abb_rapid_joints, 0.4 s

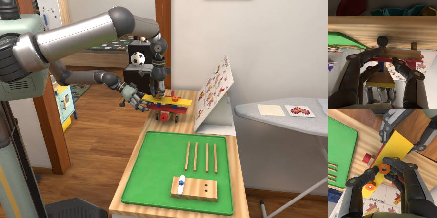R joints 107 2 -117 70 -72 25 64, 598 -12 146, -2 -1 -100, -6 100 0, 23, tips 0 -16 144, 23 10 144, 0 24 147, -23 11 145. L joints 11 32 -38 120 -18 -45 -47, 552 26 79, 71 -49 -51, 56 83 0, 48, tips 0 30 145, 23 -10 143, 0 -35 147, -23 -9 143. Torso joints 780. Base. Camera 290 -1081 659, 26 84 -47, 95 -30 -1
T_ROB_R: MoveAbsJ [106.7,1.8,-116.7,69.5,-71.8,25.5,64.2], vmax, fine, tool0;
T_ROB_R: g_MoveTo 23.0;
T_ROB_R: Set_thumb [0.0,-16.4,144.0];
T_ROB_R: Set_index [23.0,10.0,144.5];
T_ROB_R: Set_middle [0.0,24.3,147.3];
T_ROB_R: Set_ring [-23.0,10.9,145.4];
T_ROB_L: MoveAbsJ [10.7,32.2,-38.2,120.4,-17.5,-45.1,-47.5], vmax, fine, tool0;
T_ROB_L: g_MoveTo 47.7;
T_ROB_L: Set_thumb [0.0,30.1,145.0];
T_ROB_L: Set_index [23.0,-9.9,143.4];
T_ROB_L: Set_middle [0.0,-35.3,147.1];
T_ROB_L: Set_ring [-23.0,-9.4,143.0];
Set_torso [779.7];
Set_base [0.0,0.0,0.0];

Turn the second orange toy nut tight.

T_ROB_R: MoveAbsJ [106.5,1.8,-116.2,69.6,-71.9,25.2,114.0], vmax, fine, tool0;
T_ROB_R: g_MoveTo 8.1;
T_ROB_R: Set_thumb [0.0,-6.8,140.0];
T_ROB_R: Set_index [23.0,11.0,144.5];
T_ROB_R: Set_middle [0.0,10.3,143.4];
T_ROB_R: Set_ring [-23.0,11.3,145.1];
T_ROB_L: MoveAbsJ [10.7,32.1,-38.3,120.5,-17.5,-45.1,-47.5], vmax, fine, tool0;
T_ROB_L: g_MoveTo 32.9;
T_ROB_L: Set_thumb [0.0,10.6,139.2];
T_ROB_L: Set_index [23.0,-10.6,143.5];
T_ROB_L: Set_middle [0.0,-6.2,138.7];
T_ROB_L: Set_ring [-23.0,-9.2,142.9];
Set_base [0.0,0.1,0.0];
